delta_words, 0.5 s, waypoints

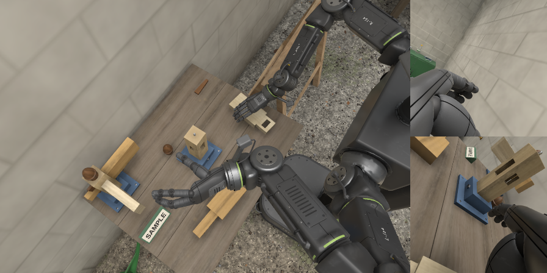R 127 1050 504, -20 98 6, -84 -14 -53, 81, tips 13 -31 89, 18 110 90, 3 111 91, -11 111 88, -26 105 71. L -106 568 138, -92 14 37, 40 25 88, 81, tips 13 10 103, 18 -89 104, 3 -90 105, -11 -90 102, -24 -88 86. Base. Camera 1147, -5 93 36, 100 6 0

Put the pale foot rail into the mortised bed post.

R right 15 down 29 away 25 tipaway 12 ccw 12 tipright 1t500500500r500499500l500501499 L right 0 tipaway 0 B500500500
